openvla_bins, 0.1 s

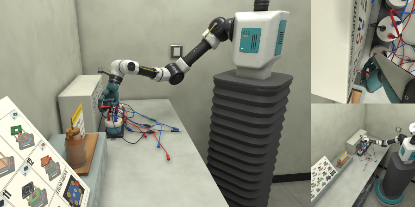R -261 18 1033, -40 59 -71, 6 78 62, 0, tips 15 42 108, 18 61 110, 6 46 62, -10 43 56, -22 42 51. Base. Camera 512, 0 -95 -33

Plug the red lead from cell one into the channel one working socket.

129 128 128 128 128 128 1 128 128 128 128 128 128 128 128 128 128 128 128 128 128 128 128 128 128
